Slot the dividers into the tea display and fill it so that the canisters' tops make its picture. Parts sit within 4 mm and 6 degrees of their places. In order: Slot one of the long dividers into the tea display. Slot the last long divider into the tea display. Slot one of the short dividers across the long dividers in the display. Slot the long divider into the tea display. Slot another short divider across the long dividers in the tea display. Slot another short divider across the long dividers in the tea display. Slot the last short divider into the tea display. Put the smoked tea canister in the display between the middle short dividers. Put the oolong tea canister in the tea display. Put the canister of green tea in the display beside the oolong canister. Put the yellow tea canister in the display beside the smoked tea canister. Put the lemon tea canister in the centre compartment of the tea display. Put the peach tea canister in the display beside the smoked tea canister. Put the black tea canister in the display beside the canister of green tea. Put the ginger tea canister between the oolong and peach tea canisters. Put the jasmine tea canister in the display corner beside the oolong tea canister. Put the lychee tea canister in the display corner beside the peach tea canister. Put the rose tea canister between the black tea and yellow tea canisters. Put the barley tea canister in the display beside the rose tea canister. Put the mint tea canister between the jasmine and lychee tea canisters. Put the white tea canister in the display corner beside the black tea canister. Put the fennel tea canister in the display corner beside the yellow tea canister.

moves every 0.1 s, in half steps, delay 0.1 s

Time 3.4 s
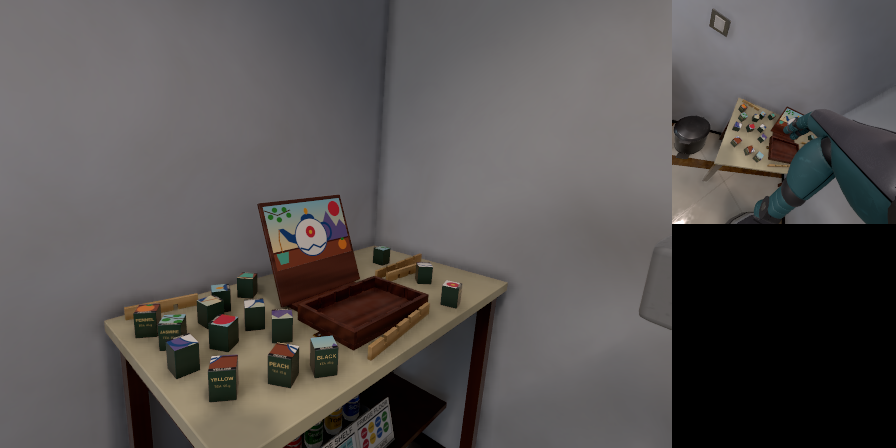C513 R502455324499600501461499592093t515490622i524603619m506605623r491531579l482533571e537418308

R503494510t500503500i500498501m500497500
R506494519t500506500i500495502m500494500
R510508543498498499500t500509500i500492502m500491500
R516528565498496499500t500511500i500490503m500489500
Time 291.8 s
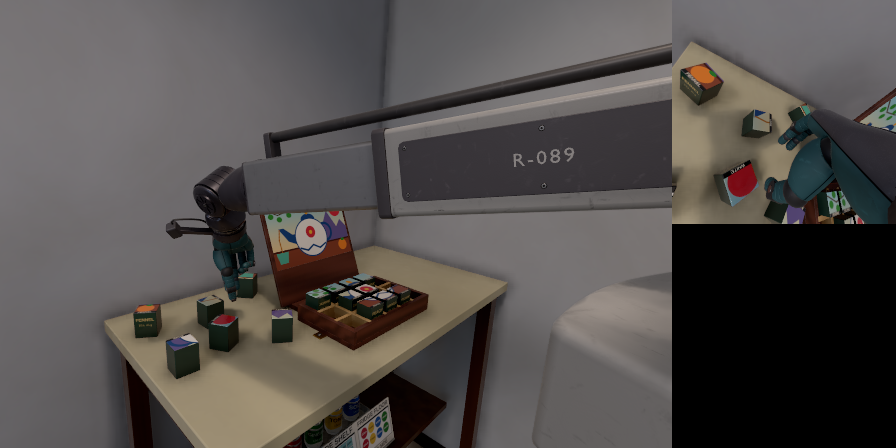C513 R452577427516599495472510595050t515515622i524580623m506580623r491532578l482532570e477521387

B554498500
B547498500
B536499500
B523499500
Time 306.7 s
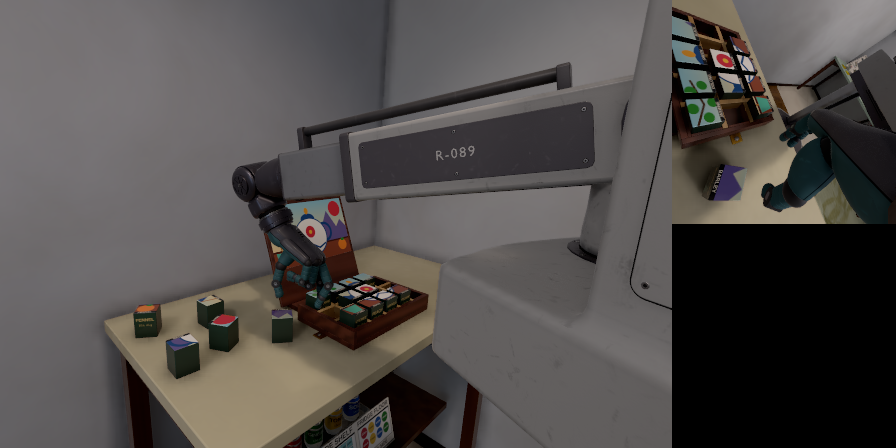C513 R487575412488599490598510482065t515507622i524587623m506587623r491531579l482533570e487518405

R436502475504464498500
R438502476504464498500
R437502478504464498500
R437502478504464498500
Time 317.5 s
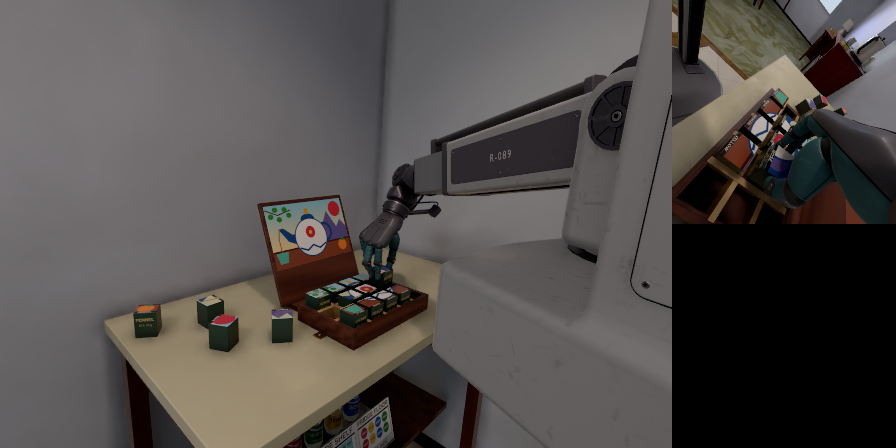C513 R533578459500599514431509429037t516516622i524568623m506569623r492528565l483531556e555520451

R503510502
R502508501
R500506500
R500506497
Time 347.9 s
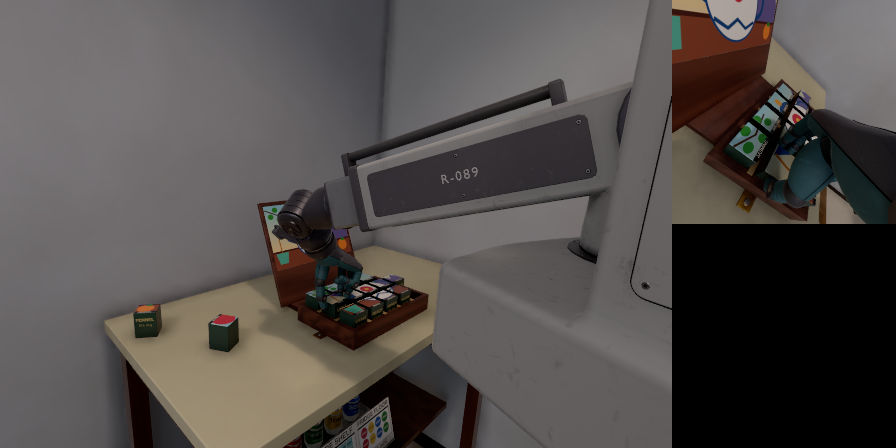C513 R506586434501600498569500572040t515514622i524570623m506568622r492529565l483531557e507528397

Rt500492499i500517499m500519500r499501507l500500508
Rt500491500i499522499m500524500l500500505
Rt500494500i499524498m500527499l500501508
Rt500499501i499523498m501526500r500501503l499501505
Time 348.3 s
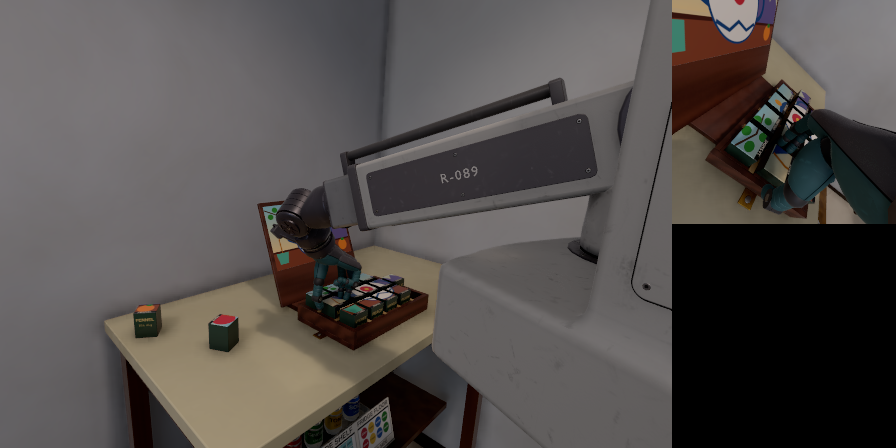C513 R505585434501600498569500573057t515505622i523577623m505576621r492530571l483531563e507527397

Rt500502500i500523497m501526500r500501503l499501504
Rt500503500i500523496m502526500r500501503l500501502
Ri501523495m502527499r500501503l500501502
R512504511t500502500i501524495m502528499
Ri501525495m503530499r500500502l500500504
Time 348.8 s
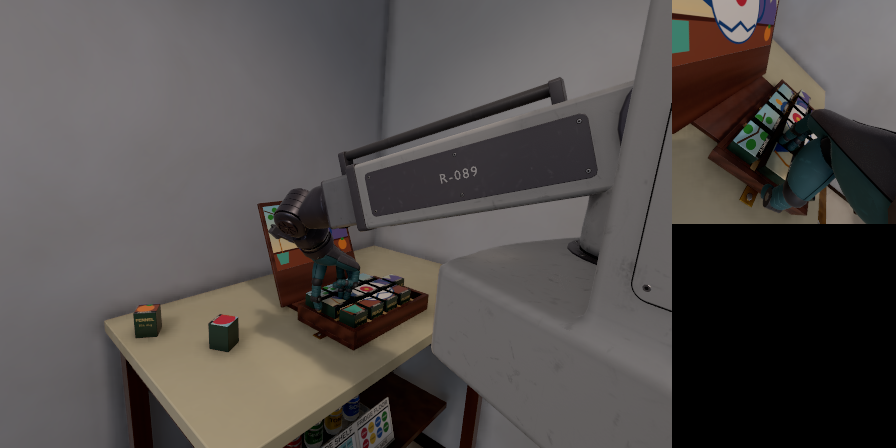C513 R504585433501600499569500572059t515507622i523582623m505580621r492532576l482533568e506527396

R512500511i501526494m503531499
R512496511i501527494m503532499
R512486514i501527493m503533498
R510476513i501527493m503534497
R491474506500494500500i502528493
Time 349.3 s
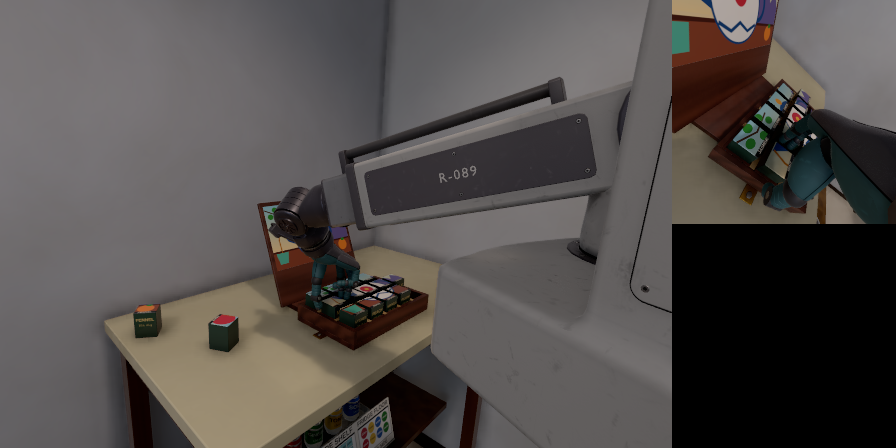C513 R504584433501600498569501572060t515508622i523584623m507583622r492532578l481532571e506526396

R465480494500486500500m502532496
R433490480502478501500i501505499m500509499
R412492467502474501500i500483505m498481503
R406494463502474501500i499479506m498475503
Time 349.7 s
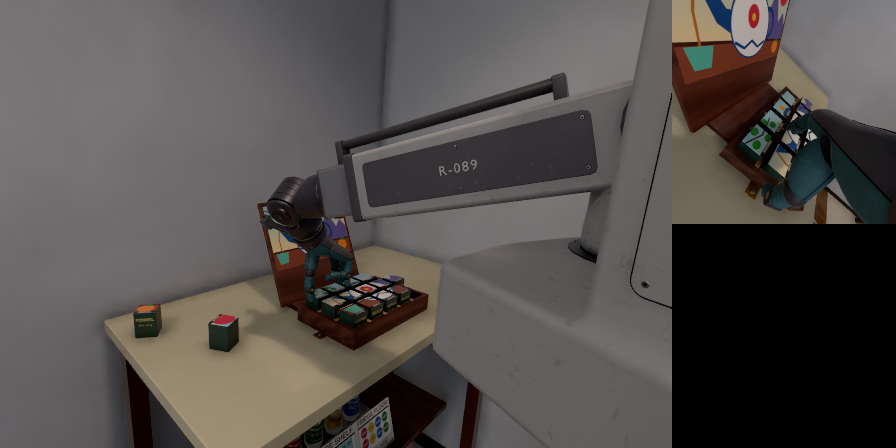C513 R498580431501600498563501578089t515508622i524609617m509614620r492532578l481532571e502523394

R407494464500474500500m498480502
R406494465499474502500i500493501m499490500
R408494466499474502500
R406494465500474503500
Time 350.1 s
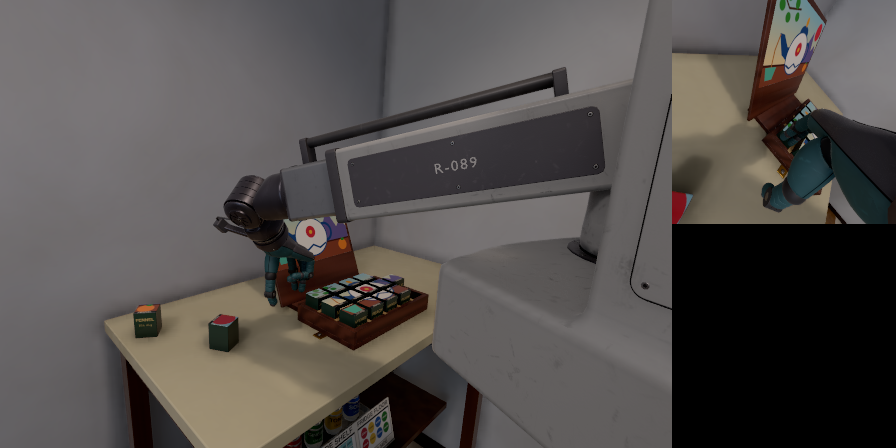C513 R478578423502600499547500588066t515508622i524589623m506589623r492532578l481532571e489522386

R409494465500474503500
R417496468500476503500
R429498475499480502500
R455510484499486502500
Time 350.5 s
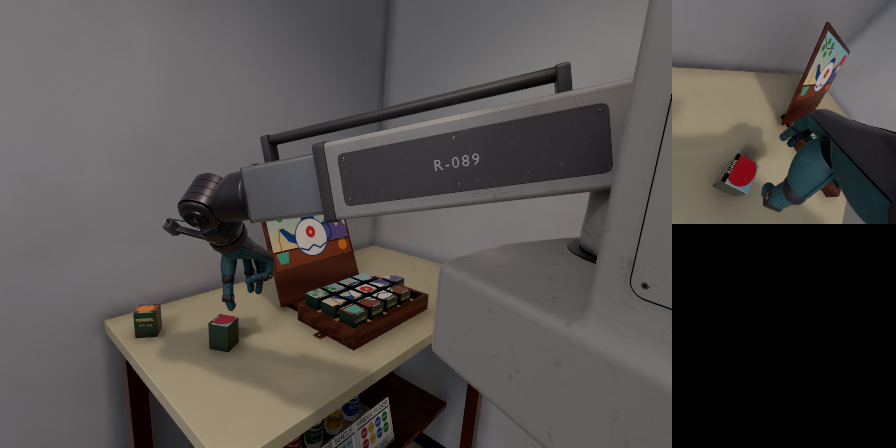C513 R458577416501600501530499595065t515508622i524588623m506588623r492532578l481532571e476522378

R478522493
R496522499499498502500
R499512502
hold
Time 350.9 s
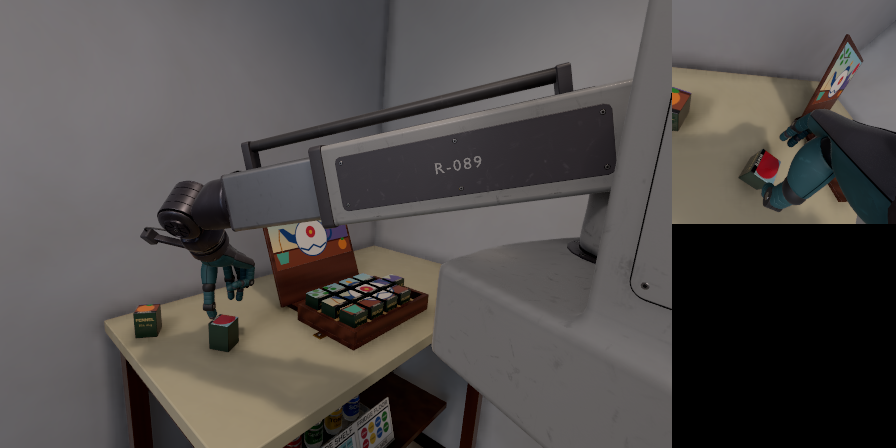C513 R452580413501600500524500597065t515508622i524588623m506588623r492532578l481532571e472525376

hold
hold
R499510504t500499500i500494500m500497500
R499520504t500501500i500492500m500495500
R499526504m500495500
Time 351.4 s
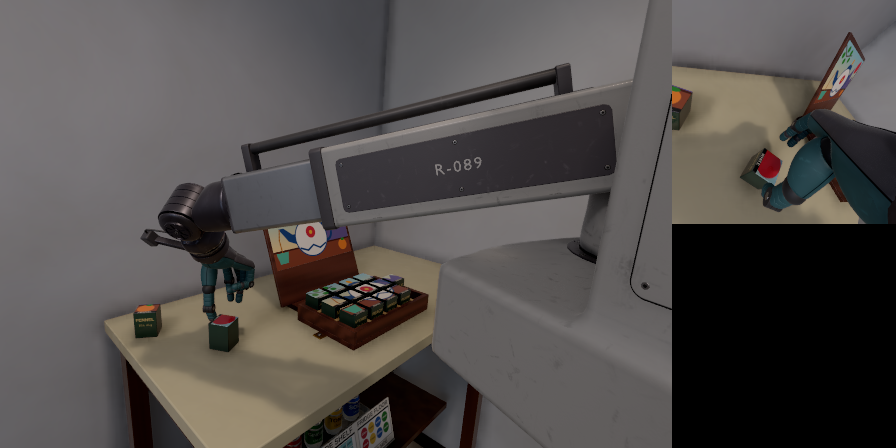C513 R452582413500600500524500597064t515508622i524587623m506587623r492532578l481532571e471526377

R501528506500498500500t500504500i500493500m500495500
R502526504t500504500i500493500m500495500
R500522503t500504500m500495500
R502516501t500504500i500495500m500495500
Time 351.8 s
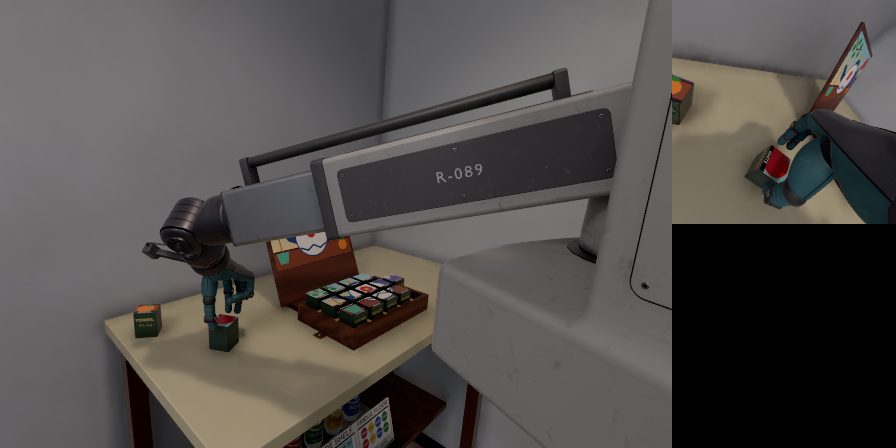C513 R452587414500600500523500597053t515511622i524577623m506581623r492532578l481532571e471530377

R502510501t500504500i500496500m500495500
Rt500504500i500496500m500495500
Rt500504500i500497500m500495500
R500500503t500504499i500497500m500495500
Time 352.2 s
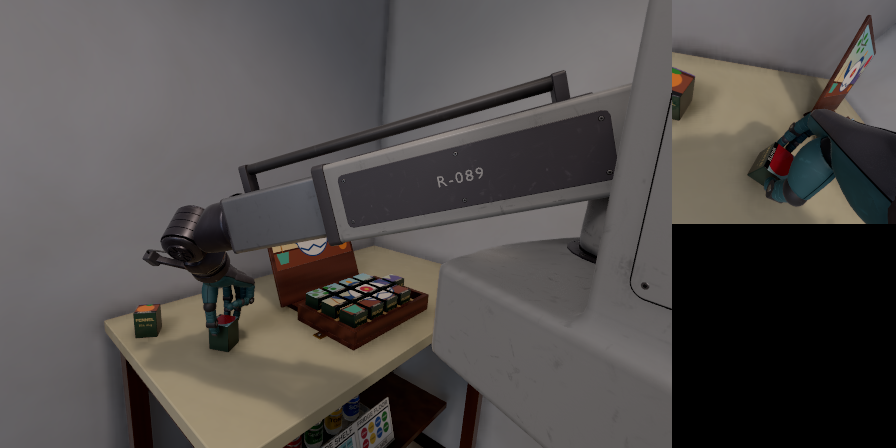C513 R452590414500600500523500597043t515515622i524571623m506575623r492532578l481532571e471532377

Rt500500499i500501500m500495500
Rm500495500
Rt500505500i499499500m500499500l501500500
Rt500511499i499496500m500498499r500499497l501500498
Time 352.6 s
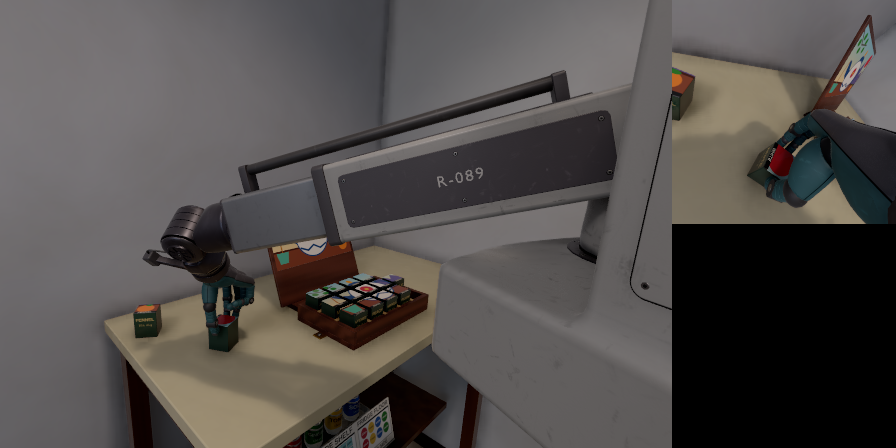C513 R452590414500600500523500597040t515515622i524571623m506570623r492532578l481532571e471532377

Rt500516497i499494499m500496498r500499496l502499496
Rm500494498r500499496
Ri499492499m500492498r500499496l502499496
Rt501513498r500499496l502499496
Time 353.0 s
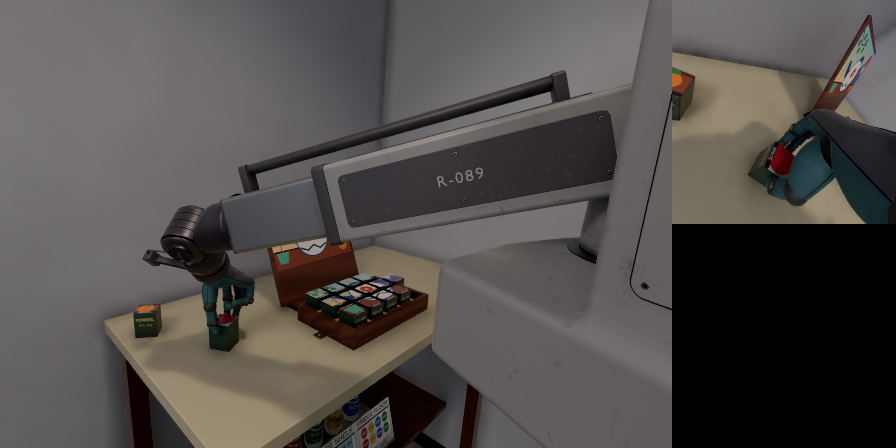C513 R452590414500600500523500597037t515519622i524571623m506571623r492531575l483531567e471532377

Rr500499496
R500498503t501513498i500493499r500499496l501499496
R500490503t501513498i500494499m500494498r500499496l501499496
R500478503t501512498i500495499r500499496
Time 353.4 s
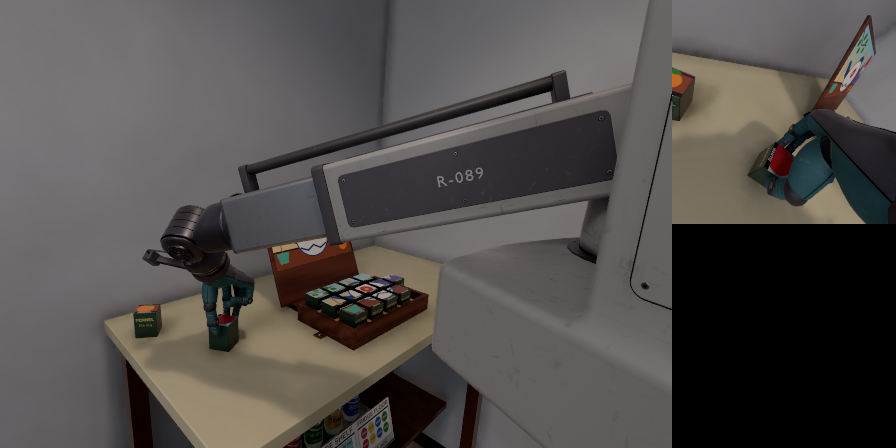C513 R451589414500600500523500597037t515518622i524570623m506570623r492529571l484530562e471532377

R502458501i499495499r500499496l500500498
R503442502500498500500r500499496
R515438514500488500500r500500496l500501499
R529448524498474499500l501501499
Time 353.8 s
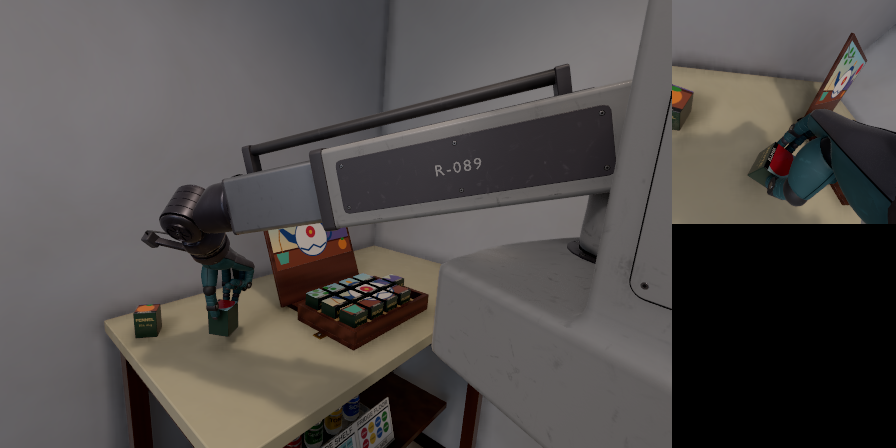C513 R452580414500600500522500598037t515518622i524570623m507570623r492528567l483530559e472526377

R539462531497464500500t501511498r499500497
R541478535497462500500r499500497l500501499
R543484537498462499500
R543488537498462499500
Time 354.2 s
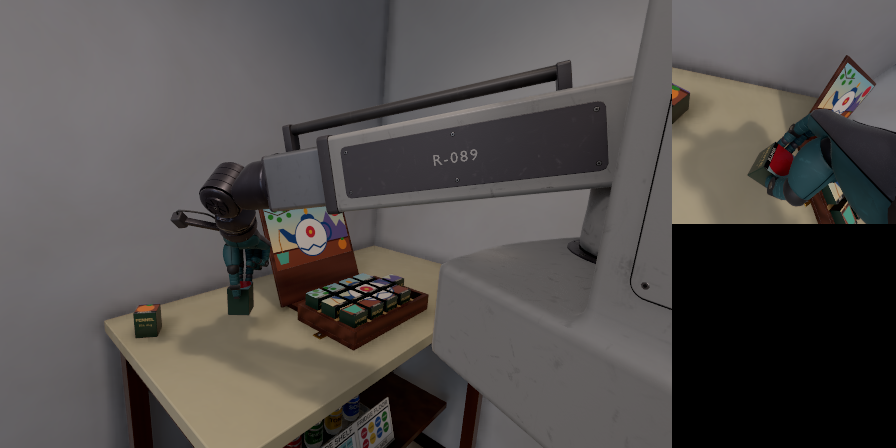C513 R460573420501600499497501600037t515518622i524570623m506570623r492528565l483531557e484518381

R543490537500460500500
R541492535500460500500
R542492534498462499500
R542492534498462499500
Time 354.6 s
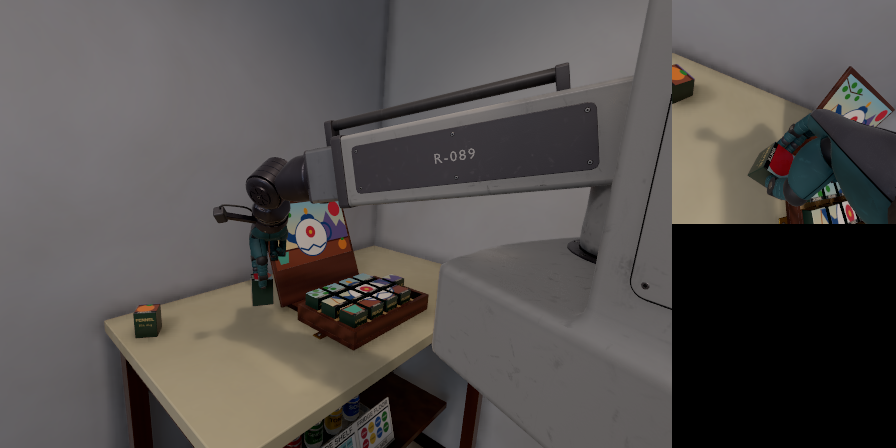C513 R468571427502600499469502595037t515518622i524570623m506570623r492528564l483531556e498516388

R542492534498462499500
R542494534500462500500
R541494535500460500500
R541494535501460498500
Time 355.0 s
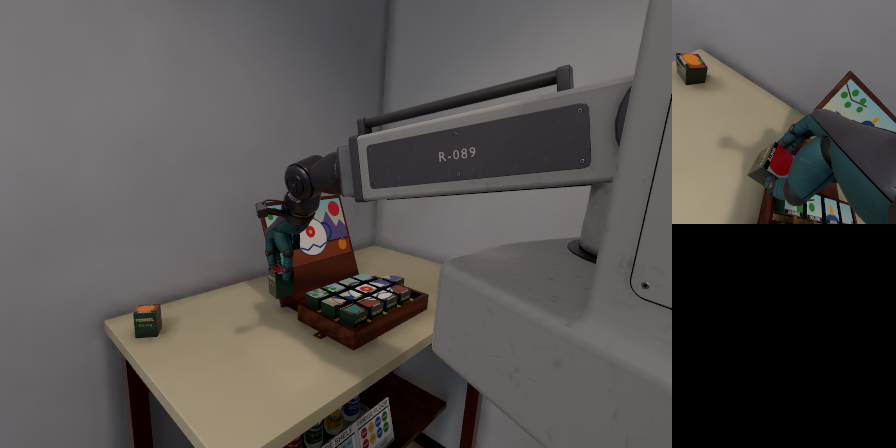C513 R477570434503600499444503583037t515518622i524570623m506570623r492528564l483531556e511514396

R541494535500460497500
R542494534500462497500
R544494535500460500500
R542496534500460500500
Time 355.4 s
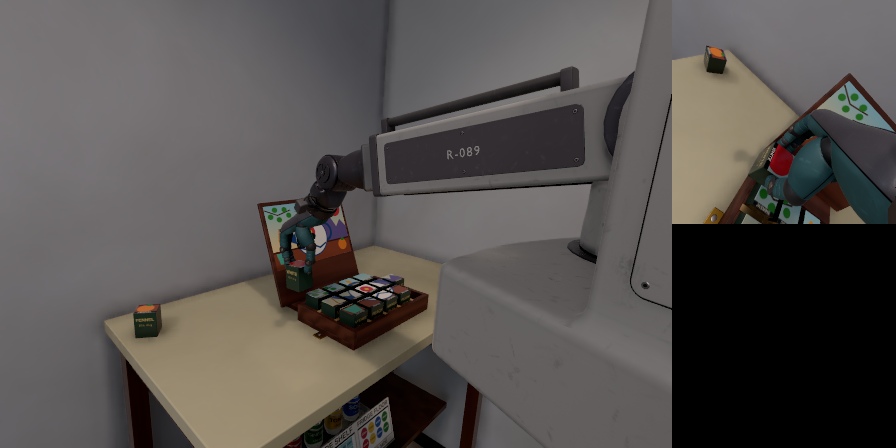C513 R486569441505600501423504564037t515518622i524570623m506570623r492528564l483531556e521513406

R542496534501460498500
R541496535501460498500
R541496535501462498500
R541496535500462497500
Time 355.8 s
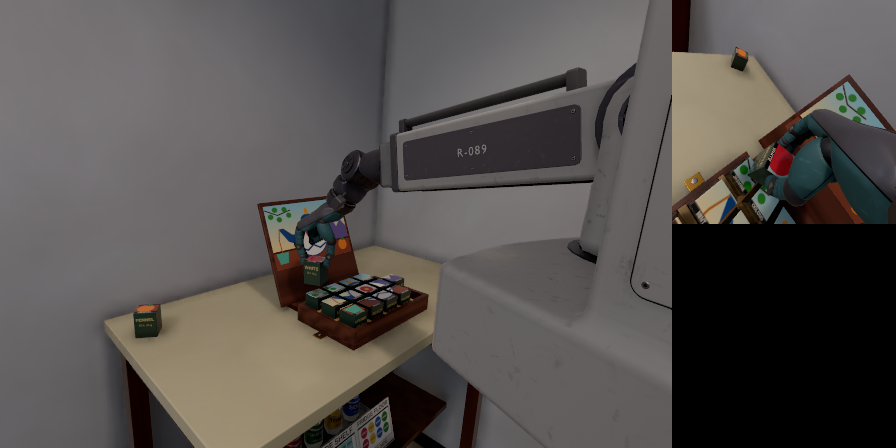C513 R494568448506600503408504540037t515518622i524570623m506570623r492528564l483531556e530513417

R544496535500460497500
R544496535501460498500
R542496534501462498500
R542496534501462498500
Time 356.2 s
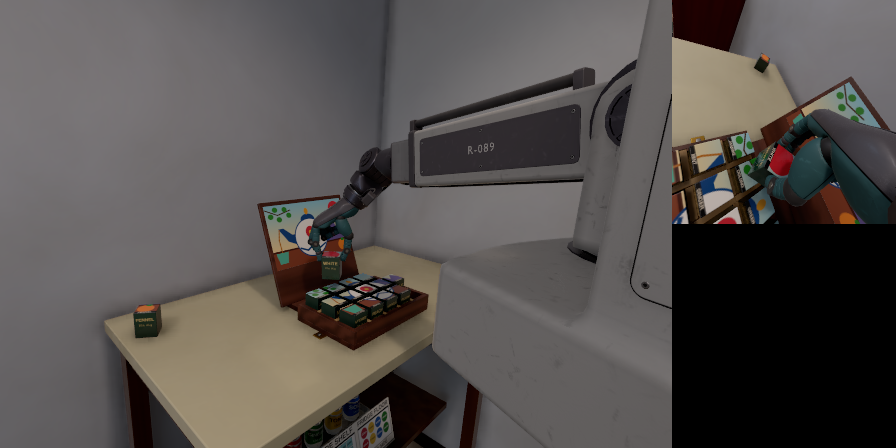C513 R503567455506600505401505513037t515518622i524570623m506570623r492528564l483531556e538512429

R544498535501460498500
R541498535501462498500
R541498535501462498500
R542498534501462498500
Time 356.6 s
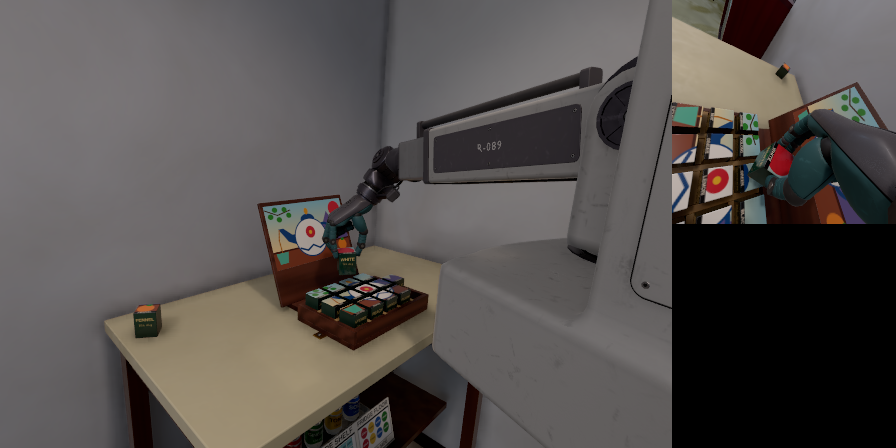C513 R512567462505600508401506485037t515518622i524570623m506570623r492528564l483531556e544512441

R544498535501460498500
R542500534501462498500
R544502535501462498500
R542502534500462500500
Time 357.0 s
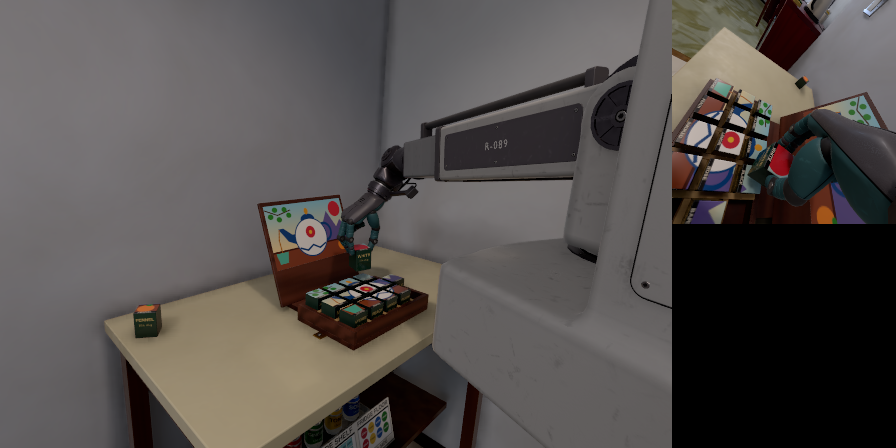C513 R521567469503599511410508458037t515518622i524570623m506570623r492528564l483531556e549512453

R542502534500460500500
R541506533503462500500
R537516530503468500500
R529526524501474498500
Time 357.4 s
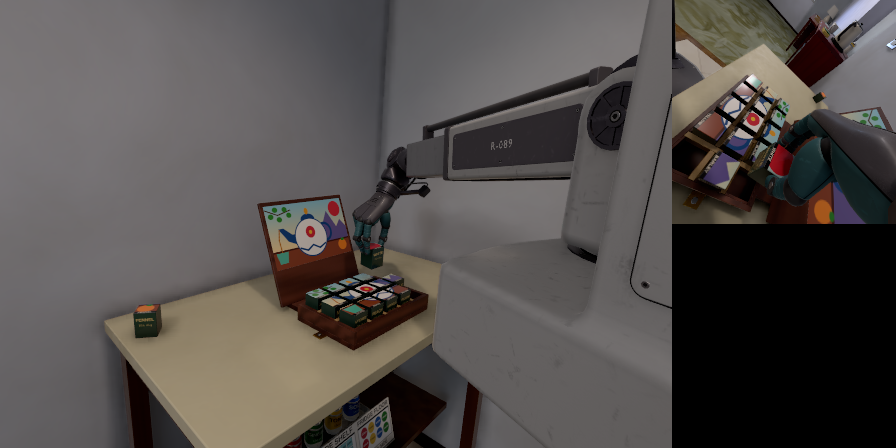C513 R529568476500599513425508435037t515518622i524570623m506570623r492528564l483531556e553512465

R515536514500484500500
R505540506
R502530501
R500516500
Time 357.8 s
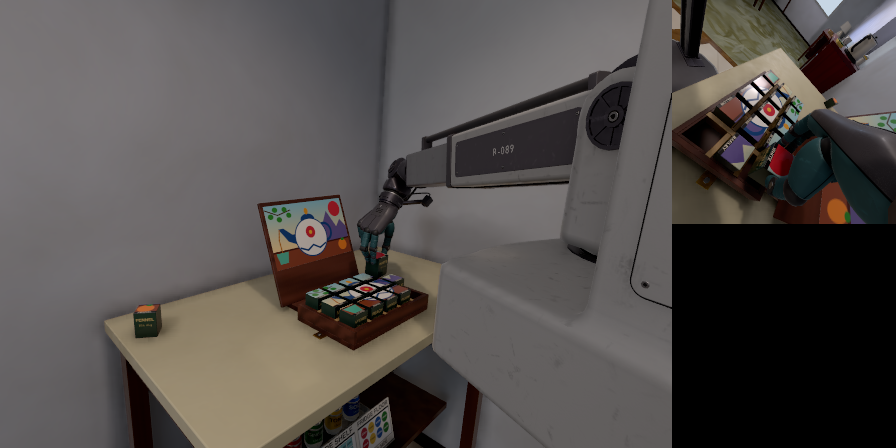C513 R532576478499599513431508428037t515518622i524570623m506570623r492528564l483531556e554519470

R500506500
R500504500
R502502501
hold
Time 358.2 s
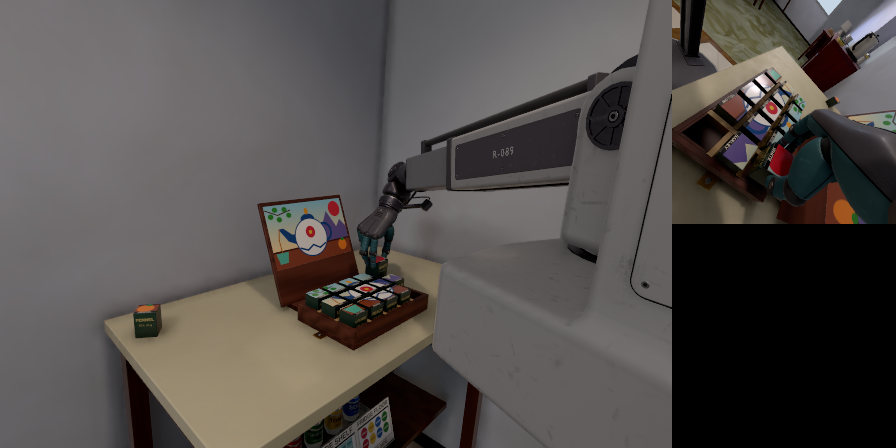C513 R532577478499599513431508428037t515518622i524570623m506570623r492528564l483531556e554521470

hold
R499500502
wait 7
R503502500501500498500
R504506501503502500500
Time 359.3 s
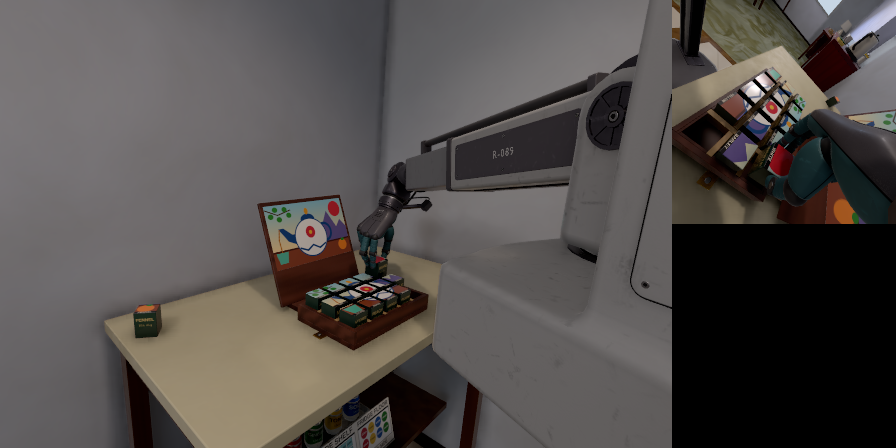C513 R532577478499599513431509428037t515518622i524570623m506570623r492528564l483531556e554521470

R504508501504502501500
R503508502
R502508501
R501506498
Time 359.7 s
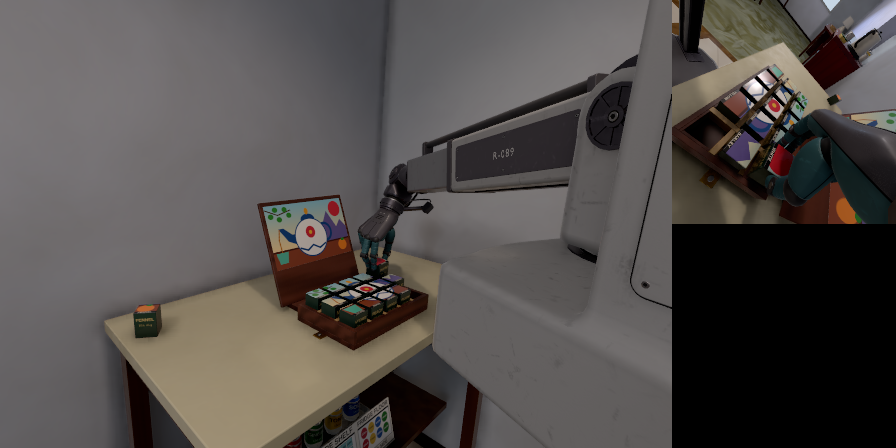C513 R533579478499599515431510429037t515518622i524570623m506570623r492528564l483531556e555522469

R501506496
R500508497
R499510502
R501508506496500499500
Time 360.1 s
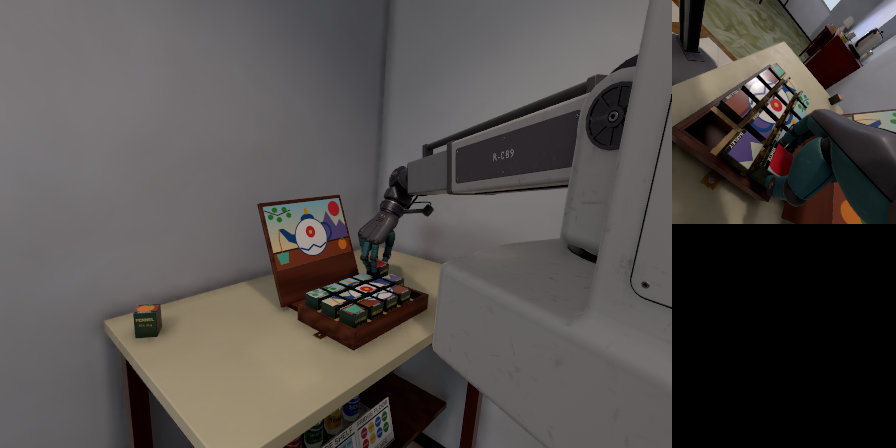C513 R533581478499599515431510429037t515518622i524570623m506570623r492528564l483531556e555523468

R501508508492500501500
R502508511490500500500
R502508511488500499500
R501508508488500499500
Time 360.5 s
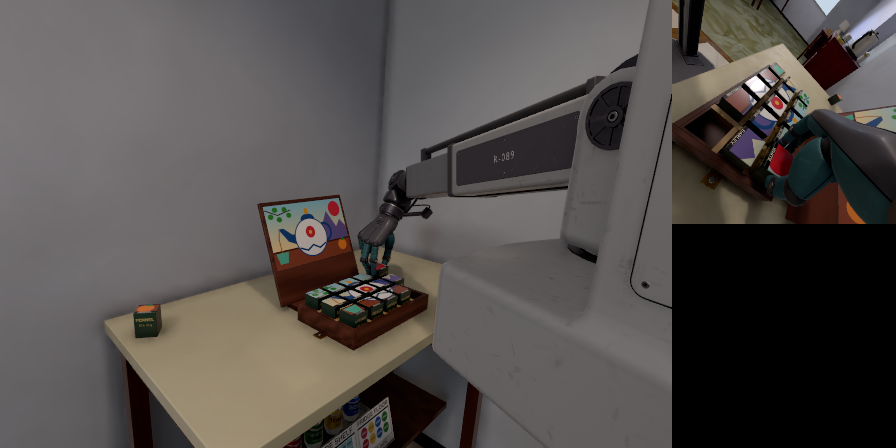C513 R533583479499599510430507428037t516518622i524570623m506570623r492528564l483531556e555526472

R501510508488500499500
R501510506492500501500
R500510503
R502510501500500500500
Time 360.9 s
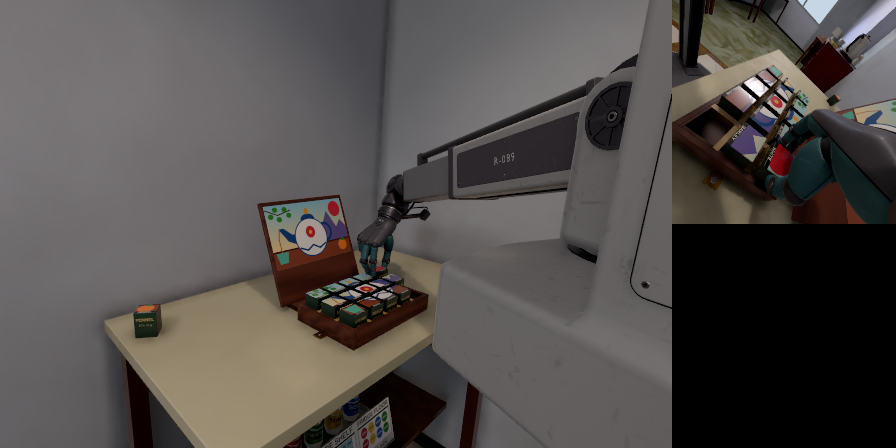C513 R533585480499600502431501428037t516518622i524570623m507570623r492528564l483531556e554529477

R502510501
hold
hold
Rt501510498i500495499m499496499
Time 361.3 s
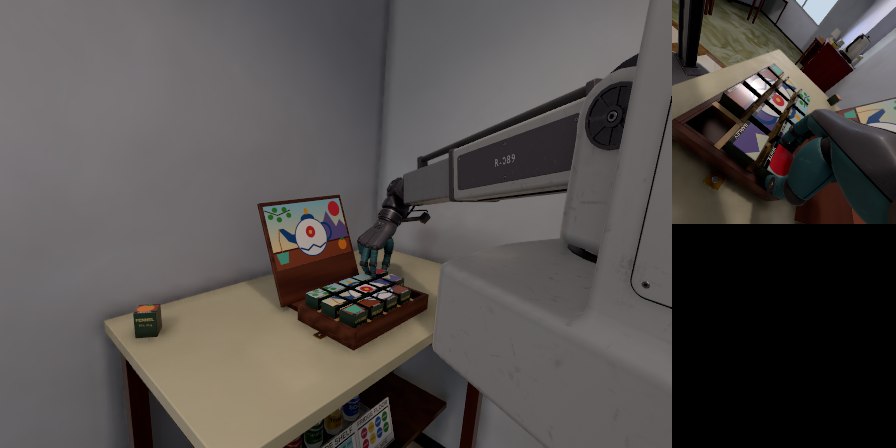C513 R533586480499600502430501428037t516518622i524570623m506570623r492528564l483531556e555530477

Rt500504500i500498500m500498500
Rt500499500i500501500m501500500r500500499
Rm500501500r500500499
Ri500501500m500501500r499500500
Rt500499500i500501500m500502500r499500500
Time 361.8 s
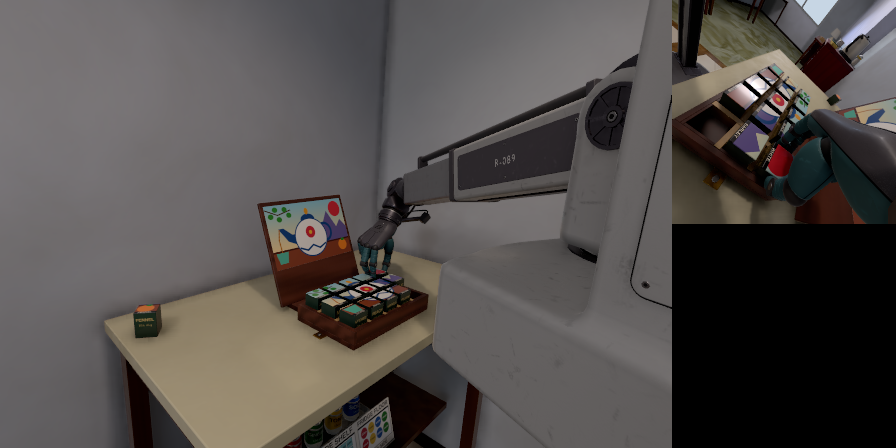C513 R533586480499600502430501428040t516516623i524571623m507570623r492528564l483531556e555530477

Rt500499500i500502500m500503500r500500499
Rt500495499i500506500m500508500r500500502l500500502
Rt500493499i500511500m500515500r500501505l500499505
Rt499491500i500515500m500521500r500501506l500500506
Ri500516499m500524500l500501509
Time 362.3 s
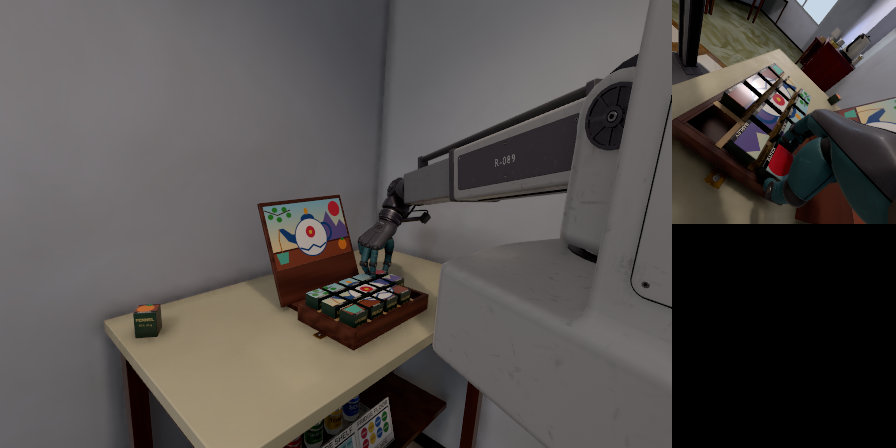C513 R533586480499600503430501428047t516512622i524575623m506573622r492528566l482531558e555530477

Rt499498500i500516499m500524500r500502506l500501505
R494506495i500515498m500523500r500502505
Rt500501500i500515498m500523500r499502504l500501502
R492506494i501515498m500523500r500501504l500501505
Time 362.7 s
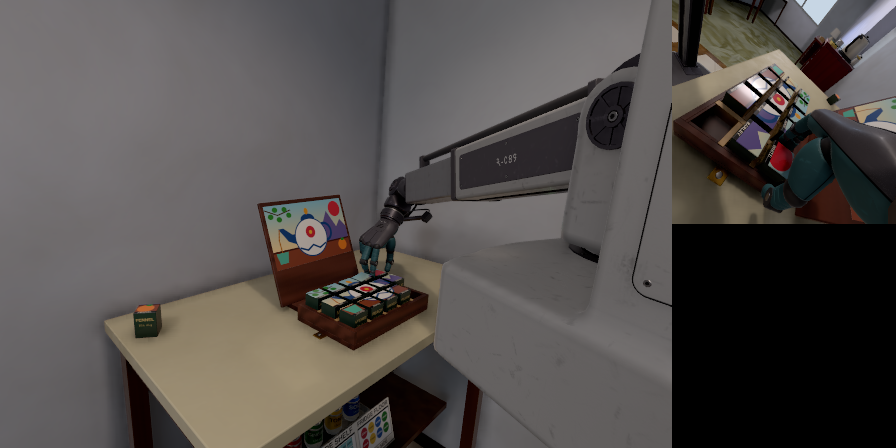C513 R534586481499600502430501428060t515507622i523583623m506581621r492531574l482531565e556530478

R490502493i501515497m500524500r500500503l500501505
R490498493i501515497m500525500r500500502
R489488492i501516497m500525499
R489476492m500526499
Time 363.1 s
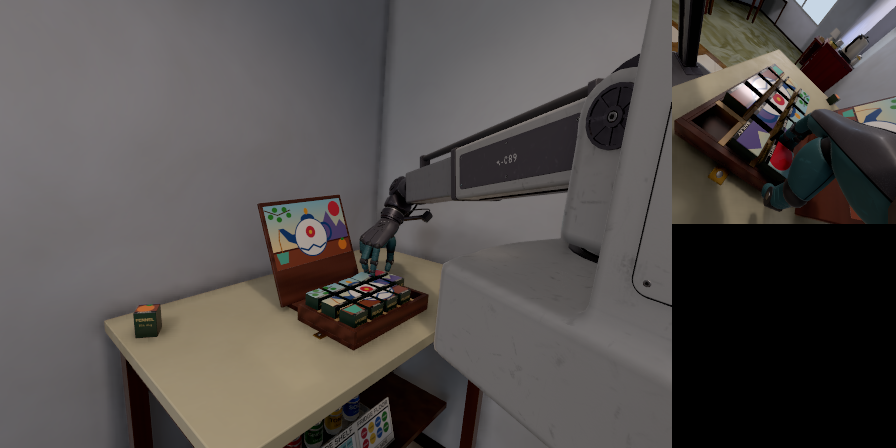C513 R535585481499600502430501428061t515508622i523585623m506583622r492531578l482532570e556530478

R489452492i501515497m500525498
R490430490i501516497m500524498
R478422486500502500500i500501500m500501500
R457424481498506499500i500490502m500484502
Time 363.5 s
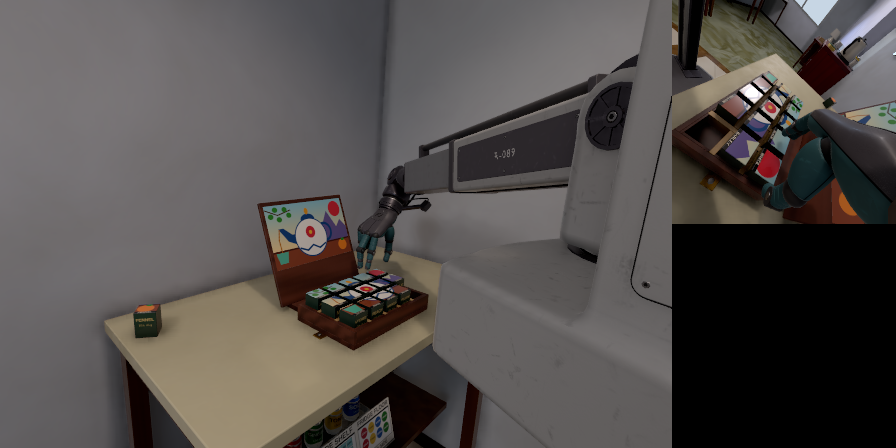C513 R533576480499600503431501428080t515508622i524599621m506607621r491532578l482532570e554522477

R430440470498510499500i500488503m500481502
R411462461498512499500m500487501
R402478454499514502500m500494500
R399484452499514502500
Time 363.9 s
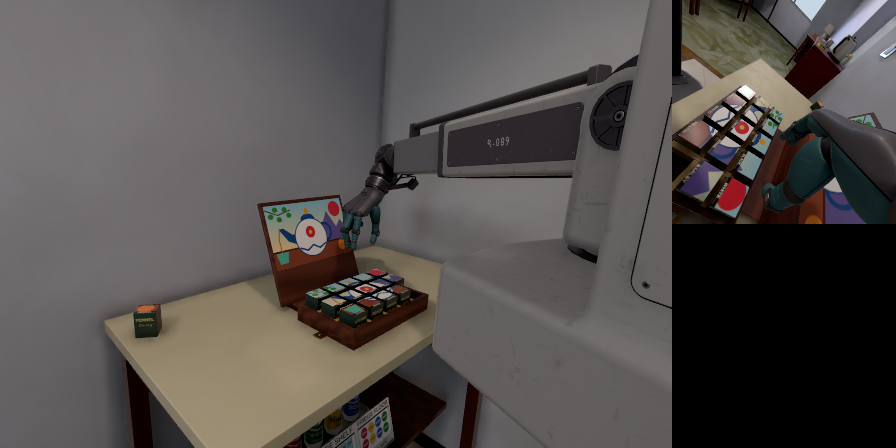C513 R520564474500600502426502433067t515507622i524589623m506590623r491532578l482532570e544511470

R397486454499514502500
R396490452499514502500
R397492454499514502500
R397494454500514500500
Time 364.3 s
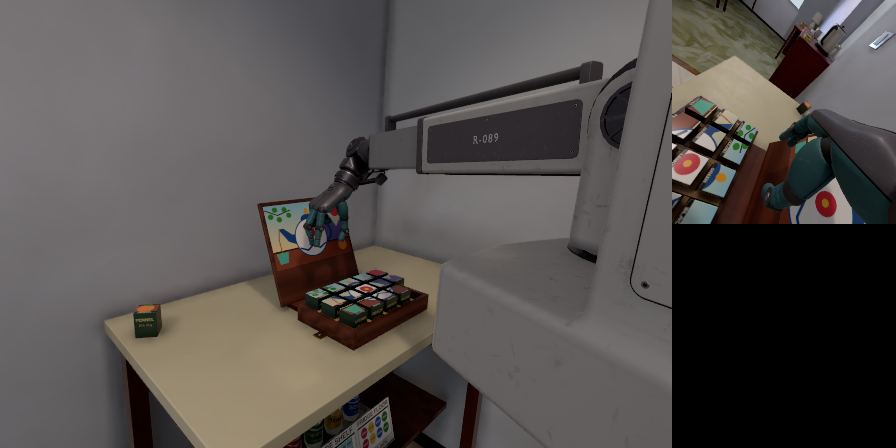C513 R498560464500600502420501441065t515508622i524587623m506588623r491532578l482532570e528508459

R397494454500514500500
R397496454499514502500
R396496452499516502500
R397498454499516502500
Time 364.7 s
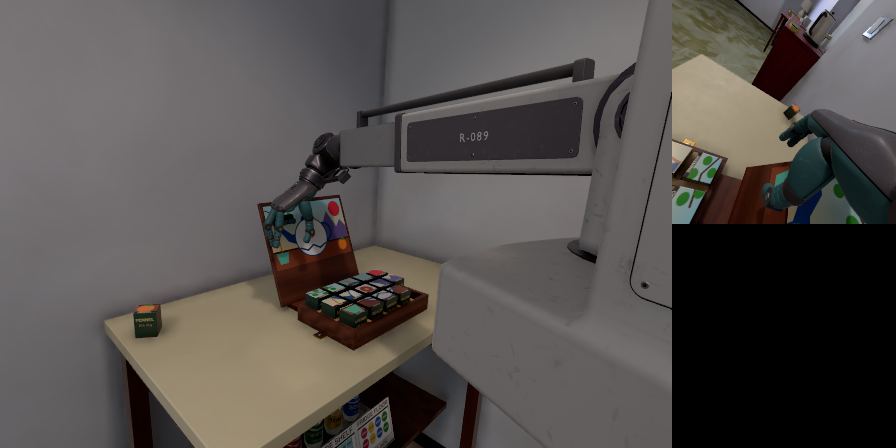C513 R476559454501600501414501449065t515508622i524587623m506588623r491532578l482532570e511507449

R397498454499514502500
R396498455500514503500
R396500455500514503500
R399502455499514502500
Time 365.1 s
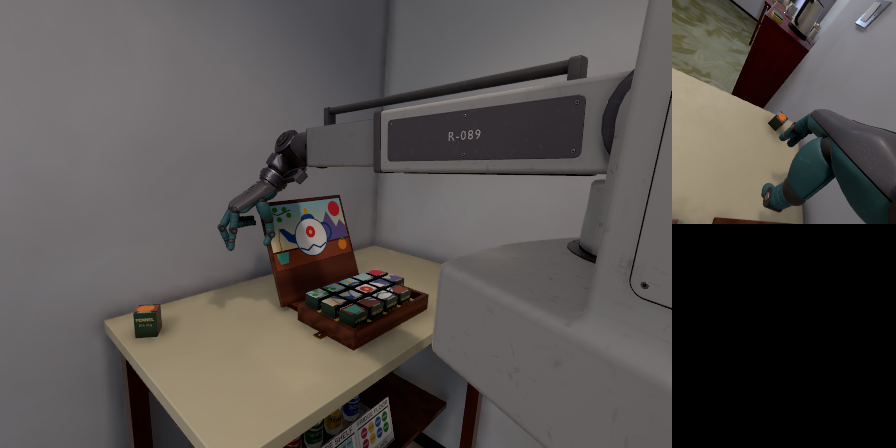C513 R454559443501600501409501458065t515508622i524587623m506588623r491532578l482532570e493507439

R397504454499514502500
R397504454499516502500
R399508455502514501500
R396514455502514501500
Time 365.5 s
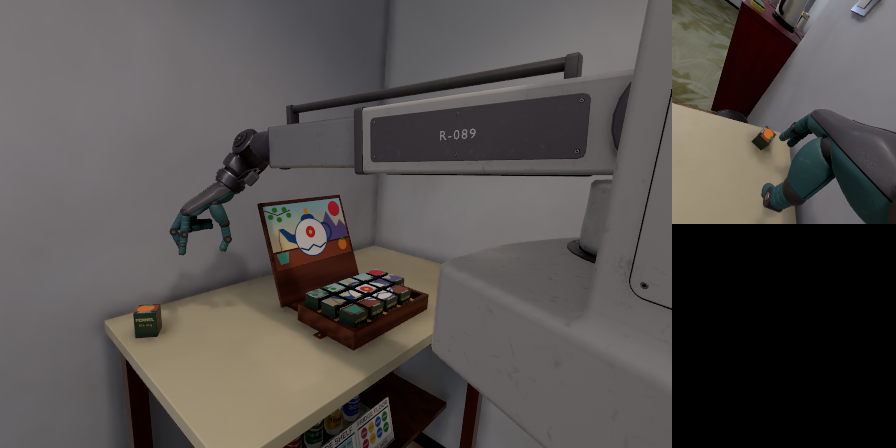C513 R433559433501600500405501468065t515508622i524587623m506588623r491532578l482532570e476507429

R404528458499514502500
R411544462499512502500
R442562477500508503500
R474576491
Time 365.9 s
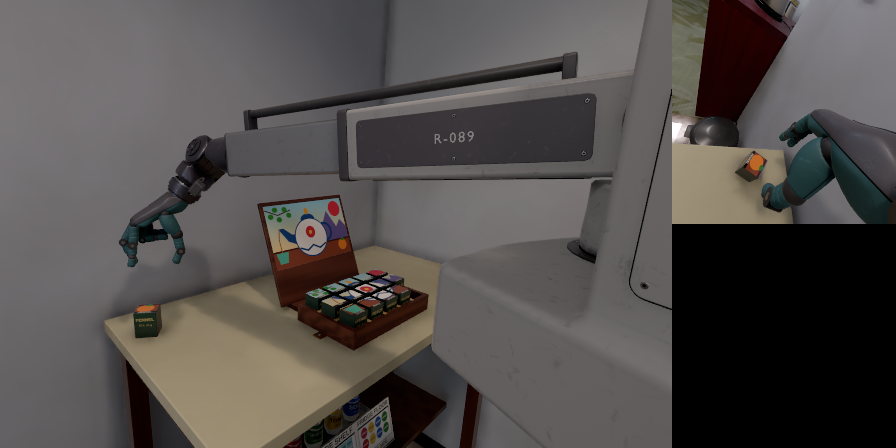C513 R412564424501600500403501477065t515508622i524587623m506588623r491532578l482532570e458512420

R497572500
R503558502500500500500
R503538502
R502518501
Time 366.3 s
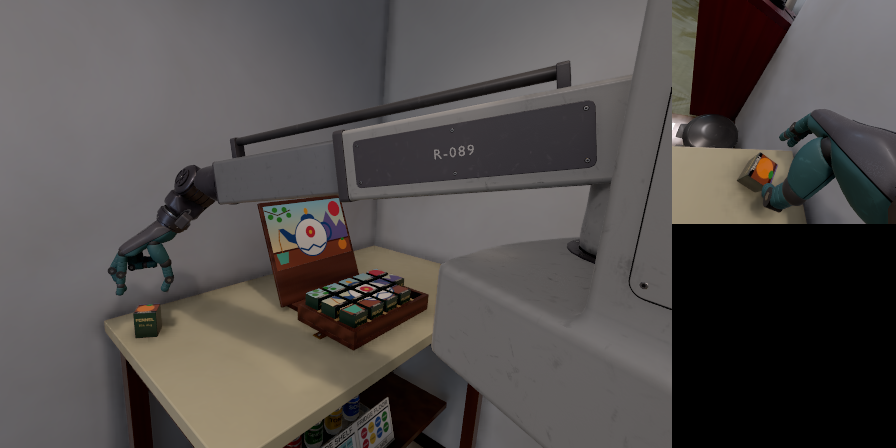C513 R409579423500600500402500478065t515508622i524587623m506588623r491532578l482532570e456524418

R502506501
hold
hold
hold
